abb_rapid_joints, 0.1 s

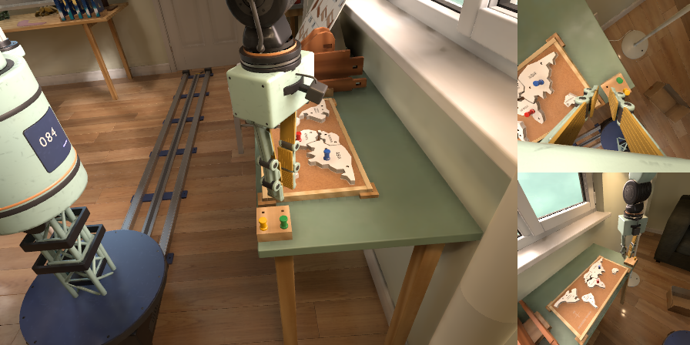R joints 17 48 117 3 14 20, 677 -198 93, 1 1 -100, -65 -76 -2, 28. Torso joints 168. Camera 660 -680 504, -4 78 -62, 99 -3 -10
MoveAbsJ [17.4,48.2,117.5,3.2,13.9,20.4], vmax, fine, tool0;
g_MoveTo 27.7;
Set_torso [168.3];

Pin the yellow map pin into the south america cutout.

MoveAbsJ [20.5,48.0,119.4,-0.8,12.4,18.7], vmax, fine, tool0;
